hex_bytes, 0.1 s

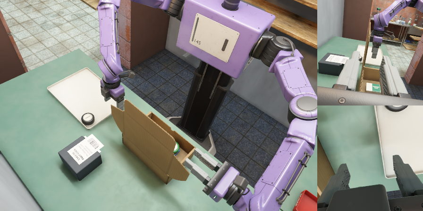R -116 773 629, 1 100 0, -73 1 68, 75. L 162 593 297, -74 0 67, 67 0 74, 35. Base. Camera 886, 8 77 63, 99 -10 0

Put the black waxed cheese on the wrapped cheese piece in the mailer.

9288B585E8008008003478008008008008008009FF800800800
